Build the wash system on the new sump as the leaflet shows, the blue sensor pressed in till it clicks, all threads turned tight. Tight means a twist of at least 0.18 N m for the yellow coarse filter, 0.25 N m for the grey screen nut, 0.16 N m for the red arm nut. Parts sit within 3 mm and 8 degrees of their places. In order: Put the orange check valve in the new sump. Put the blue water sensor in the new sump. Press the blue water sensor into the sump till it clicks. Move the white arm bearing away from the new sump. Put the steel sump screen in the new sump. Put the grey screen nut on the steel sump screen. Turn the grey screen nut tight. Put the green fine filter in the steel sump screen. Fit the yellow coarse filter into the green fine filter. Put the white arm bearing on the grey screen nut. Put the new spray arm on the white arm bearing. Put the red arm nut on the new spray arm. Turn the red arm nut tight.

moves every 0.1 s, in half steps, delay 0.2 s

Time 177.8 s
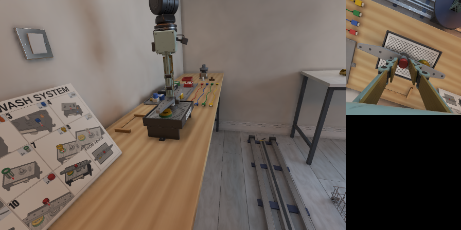C523 R496552438500600501500501400039e558397366

R500500500500420500500
R500500500500420500500
R500500500500420500500
R500500500500420500500
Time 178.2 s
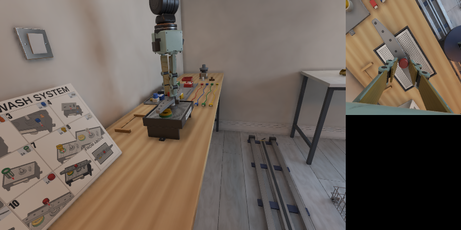C523 R496552438499600500558501418039e558397366

R500500500500420500500
R500500500500420500500
R500500500500420500500
R500500500500420500500
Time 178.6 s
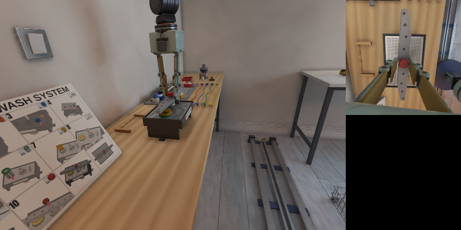C523 R496552438499600500594501466039e558397366

R500500500500420500500
R500500500502420499500
R500500500502420499500
R500500500500420500500
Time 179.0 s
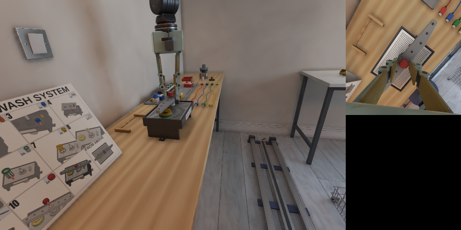C523 R496552438499600500596501527039e558397366

R501500502500420500500
R500500500500420500500
R500500500500420500500
R500500500500420500500
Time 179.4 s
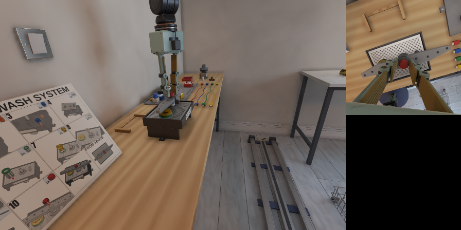C523 R496552438499600500563501578039e558397366

R500500500500420500500
R500500500500420500500
R500500500500420500500
R500500500500420500500
